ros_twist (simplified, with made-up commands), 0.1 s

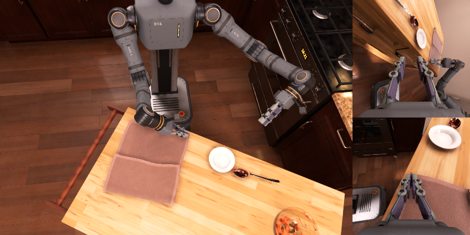R 593 38 936, 12 73 -67, 99 -13 3, 3. L 599 389 1016, 47 -67 -57, 2 -64 77, 30. Camera 1002 -78 1948, -44 8 -90, 11 99 3

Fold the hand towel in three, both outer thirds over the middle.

right_twist: {linear: {x: 0.040, y: -0.017, z: 0.108}, angular: {x: 0.01, y: -0.02, z: -0.26}}
right_gripper: {position: 0.000}
left_twist: {linear: {x: 0.000, y: 0.000, z: 0.000}, angular: {x: 0.00, y: 0.00, z: 0.00}}
left_gripper: {position: 0.030}
